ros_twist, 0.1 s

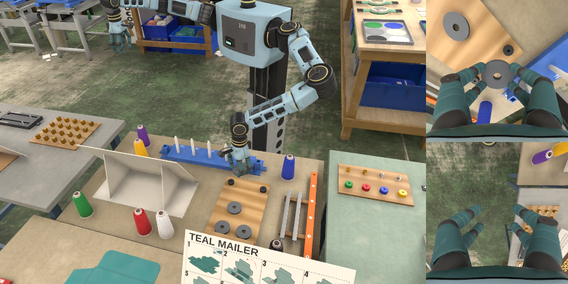R 435 -480 410, 0 0 -100, 86 51 0, 49, tips 19 -33 131, 19 33 131, -19 33 131, -19 -33 131. L 431 302 108, 1 1 -100, -30 -95 -1, 38, tips 18 28 131, 19 -26 131, -19 -27 131, -19 28 131. Base. Camera 1046 900 968, -49 -59 -64, -73 68 -7

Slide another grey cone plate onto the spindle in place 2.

right_twist: {linear: {x: 0.000, y: 0.000, z: 0.000}, angular: {x: 0.00, y: 0.00, z: 0.00}}
right_gripper: {position: 0.049}
right_thumb: {thumb_x: 0.000, thumb_y: 0.000, thumb_z: 0.000}
right_index: {index_x: 0.000, index_y: 0.000, index_z: 0.000}
right_middle: {middle_x: 0.000, middle_y: 0.000, middle_z: 0.000}
right_ring: {ring_x: 0.000, ring_y: 0.000, ring_z: 0.000}
left_twist: {linear: {x: -0.088, y: -0.194, z: 0.087}, angular: {x: 0.00, y: 0.00, z: 0.00}}
left_gripper: {position: 0.023}
left_thumb: {thumb_x: 0.000, thumb_y: 0.000, thumb_z: 0.000}
left_index: {index_x: 0.000, index_y: 0.000, index_z: 0.000}
left_middle: {middle_x: 0.000, middle_y: 0.000, middle_z: 0.000}
left_ring: {ring_x: 0.000, ring_y: 0.000, ring_z: 0.000}
cmd_vel: {linear: {x: 0.000, y: 0.000}, angular: {z: 0.00}}
